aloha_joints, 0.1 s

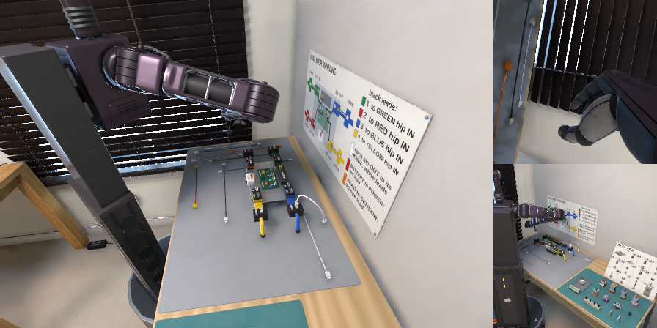R joints 62 61 -99 122 1 -28 8, 475 -118 199, 74 -7 -67, 9 100 0, 17, tips 12 19 104, 13 59 106, 5 37 62, -8 33 56, -18 33 50. Torso joints 753. Base. Camera -195 -747 646, 59 54 -60, 63 -77 -8
[1.078, 1.057, -1.725, 2.124, 0.025, -0.481, 0.148, 0.21, 0.012, 0.019, 0.104, 0.013, 0.059, 0.106, 0.005, 0.037, 0.062, -0.008, 0.033, 0.056, -0.018, 0.033, 0.050, 0.753, 0.000, 0.000, 0.000]

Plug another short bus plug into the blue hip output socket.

[1.074, 1.062, -1.723, 2.130, 0.020, -0.483, 0.149, 0.21, 0.012, 0.018, 0.105, 0.012, 0.060, 0.106, 0.005, 0.037, 0.062, -0.008, 0.033, 0.056, -0.018, 0.033, 0.050, 0.753, -0.001, 0.000, 0.000]
